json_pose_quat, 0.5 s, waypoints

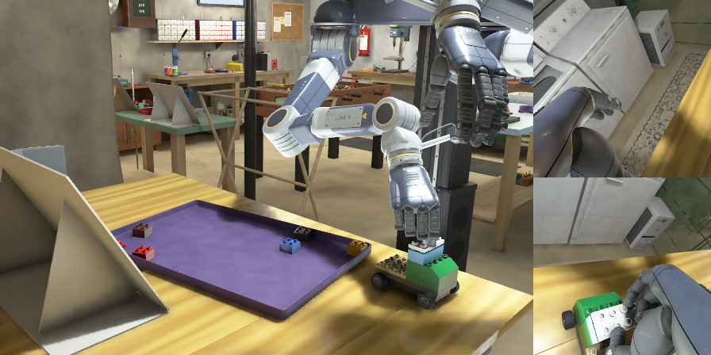R 299 304 1066, -11 8 -99, 58 81 0, 15, tips 17 26 107, 17 68 107, 6 44 66, -10 42 59, -21 40 53. L 406 402 1299, 15 -7 -99, -39 -92 1, 96, tips 15 12 123, 21 -106 124, 4 -106 125, -13 -107 122, -28 -104 102. Base. Camera 1008 854 1426, -54 -80 -27, -83 56 1
{"right": {"position": [0.299, 0.304, 1.066], "rotation": [0.063, -0.305, -0.950, -0.022], "gripper": 0.015, "thumb": [0.017, 0.026, 0.107], "index": [0.017, 0.068, 0.107], "middle": [0.006, 0.044, 0.066], "ring": [-0.010, 0.042, 0.059], "little": [-0.021, 0.040, 0.053]}, "left": {"position": [0.406, 0.402, 1.299], "rotation": [0.019, 0.977, -0.199, 0.079], "gripper": 0.096, "thumb": [0.015, 0.012, 0.123], "index": [0.021, -0.106, 0.124], "middle": [0.004, -0.106, 0.125], "ring": [-0.013, -0.107, 0.122], "little": [-0.028, -0.104, 0.102]}, "base": [0.000, 0.000, 0.000]}

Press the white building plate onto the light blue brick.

{"right": {"position": [0.299, 0.305, 1.055], "rotation": [0.064, -0.306, -0.950, -0.012], "gripper": 0.000, "thumb": [0.018, 0.032, 0.105], "index": [0.018, 0.060, 0.104], "middle": [0.006, 0.045, 0.063], "ring": [-0.010, 0.043, 0.057], "little": [-0.021, 0.042, 0.051]}}
